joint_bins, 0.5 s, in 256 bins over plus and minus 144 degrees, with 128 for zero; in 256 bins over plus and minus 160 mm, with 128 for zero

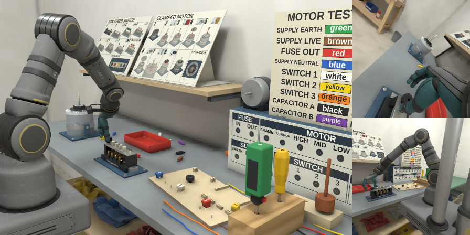R joints -14 22 16 110 44 30 -83, 412 286 87, 0 0 -100, 27 96 0, 42, tips 6 7 104, 20 62 105, 5 62 105. Torso joints 501. Base. Camera -135 -809 442, 61 76 -23, 78 -63 0

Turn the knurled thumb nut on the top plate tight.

127 132 127 122 125 130 130 97 131 135 127 128 128 128 128 128 128 128 128 128 128
